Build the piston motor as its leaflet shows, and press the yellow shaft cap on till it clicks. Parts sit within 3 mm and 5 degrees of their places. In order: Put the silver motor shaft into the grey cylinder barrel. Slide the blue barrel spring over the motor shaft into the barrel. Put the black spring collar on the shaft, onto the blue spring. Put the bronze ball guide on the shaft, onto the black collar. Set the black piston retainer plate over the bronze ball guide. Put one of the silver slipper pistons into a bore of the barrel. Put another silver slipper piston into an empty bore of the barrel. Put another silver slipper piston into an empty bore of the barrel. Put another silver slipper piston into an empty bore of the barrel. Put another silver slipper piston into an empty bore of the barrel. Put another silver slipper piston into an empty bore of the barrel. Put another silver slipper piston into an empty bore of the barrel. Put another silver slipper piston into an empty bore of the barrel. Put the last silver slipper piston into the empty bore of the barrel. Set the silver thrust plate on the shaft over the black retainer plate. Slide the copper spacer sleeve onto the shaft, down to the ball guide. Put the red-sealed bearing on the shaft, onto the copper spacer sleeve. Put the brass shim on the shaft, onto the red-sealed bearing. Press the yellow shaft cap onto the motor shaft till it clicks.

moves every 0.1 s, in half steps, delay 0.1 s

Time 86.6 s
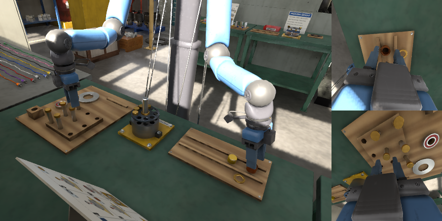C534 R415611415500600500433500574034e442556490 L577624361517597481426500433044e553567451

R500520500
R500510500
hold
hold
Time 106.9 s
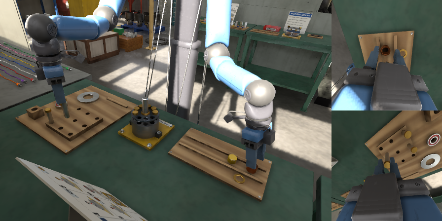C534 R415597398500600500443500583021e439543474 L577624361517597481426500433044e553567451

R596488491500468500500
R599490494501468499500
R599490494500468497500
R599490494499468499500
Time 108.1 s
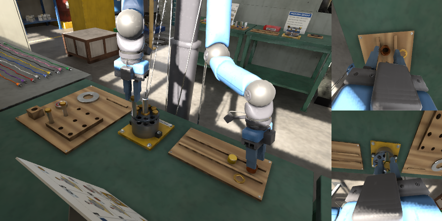C534 R478590395500600500403500524021e468545473 L577624360517597481426500433044e553567451

R556496519499480499500
R535498516499490499500
R516500509
hold
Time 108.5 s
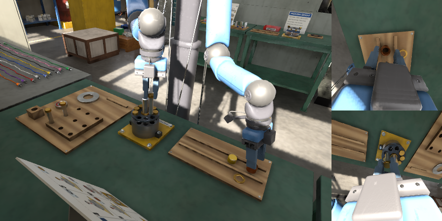C534 R491589399500600499400500509021e473546476 L577624361517597481426500433044e553567451

hold
hold
R500510500
R500524500501500499500
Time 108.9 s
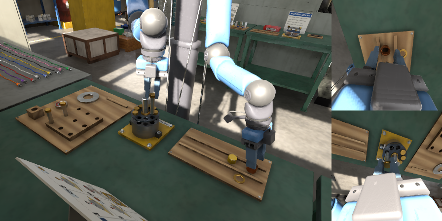C534 R491590399500600499400500509021e473546476 L577624360517597481426500433044e553567451

R500530500
R500528500
R500528500
R499528501
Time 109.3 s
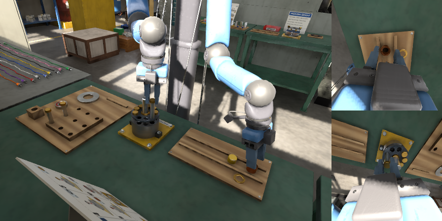C534 R492595399501600500400501509021e473546476 L577624361517597481426500433044e553567451

R499528501
R501530501
R501540501
R500554500
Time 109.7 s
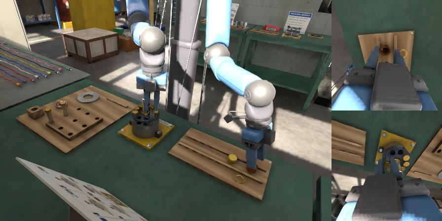C534 R491602399501600500400501509021e473547477 L577624361517597481426500433044e553567451

R499550501
R499534501
R500520503
hold
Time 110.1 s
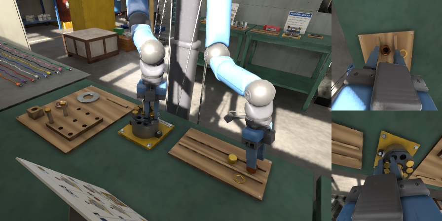C534 R491611399501600500400501509021e473547477 L577624361517597481426500433044e553567451

hold
R500502500
R500500500500500500510
R500500500500500500506
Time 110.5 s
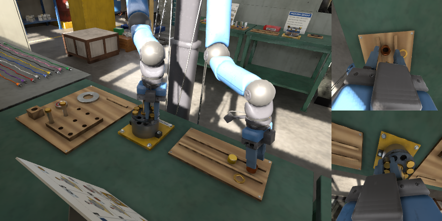C534 R492611399501600500400501509021e473547477 L577624361517597481426500433044e553567451

hold
hold
hold
hold
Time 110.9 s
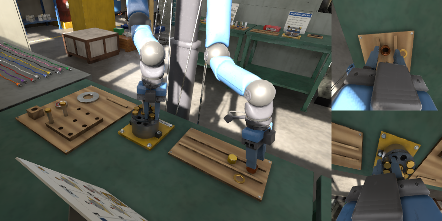C534 R491611399501600500400501509027e473547477 L577624361517597481426500433044e553567451

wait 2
R500484500
R497470500
R489468498500502500500
R473476497501504501500
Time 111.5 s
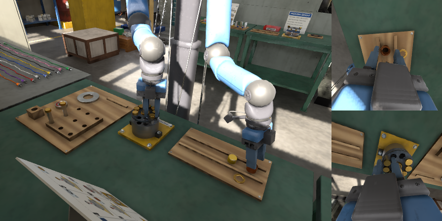C534 R491607399501600500400501509027e473547477 L577624361517597481426500433044e553567451

R447494495500508500500
R422508496500510500507
R407512503500512500500
R400506511500516500500
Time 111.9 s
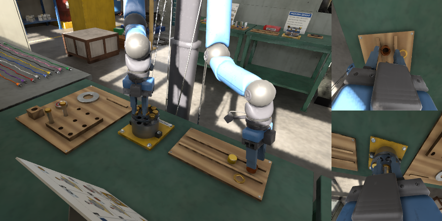C534 R478606398500600500401501515027e468548477 L577624361517597481426500433044e553567451

R397504516500516500500
R397504519500516500500
R400504522501516501500
R402504523501514501500
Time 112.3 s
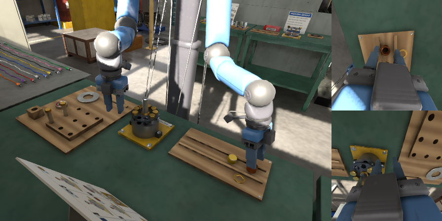C534 R455608402501600500404501528034e458553482 L577624361517597481426500433044e553567451

R400502525499514501500
R402502529499516501500
R402502529501516501500
R402504529501516501500
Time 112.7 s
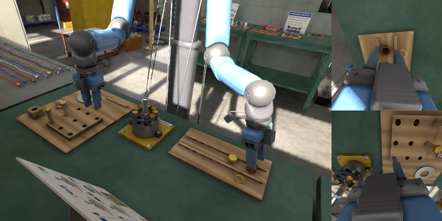C534 R434608408500600500408501538034e450556486 L577624360517597481426500433044e553567451

R403504530500514500500
R405504532500516500500
R405504532501518501500
R412504530500516503500
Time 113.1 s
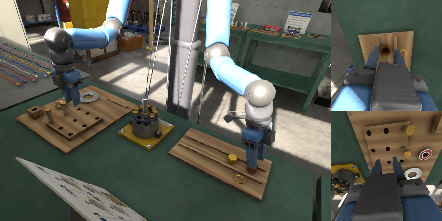C534 R413609415501600500413501549034e442556490 L577624361517597481426500433044e553567451

R436504522499510501500
R462504514
R483502506
R496500502
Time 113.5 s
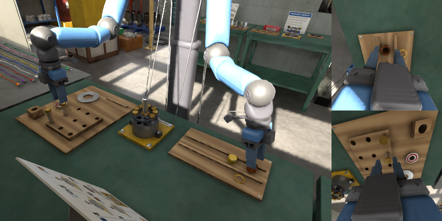C534 R400610420500600500416500555034e436556491 L576624361517597481426500433044e553567451

hold
hold
R500508500
R500518500
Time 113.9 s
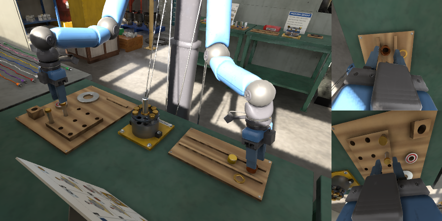C534 R400610420500600500416500555034e436556491 L577624361517597481426500433044e553567451

R500522500
R500520500
R500512500
hold
